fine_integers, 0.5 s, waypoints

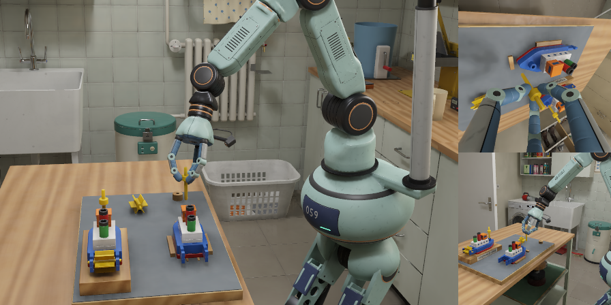R 507 -18 156, 43 29 -85, 71 48 52, 13, tips 0 -15 146, 13 7 146, -13 7 146. Base. Camera 1234 1145 676, -56 -76 -31, -81 58 3
50698,-1815,15558,13114,24727,6978,1324,0,-1493,14573,1258,710,14597,-1271,695,14608,0,0,0

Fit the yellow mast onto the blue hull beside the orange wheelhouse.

52387,1772,14467,12942,24813,7147,71,0,-314,13986,-334,-128,13693,328,-230,13701,1,-1,0
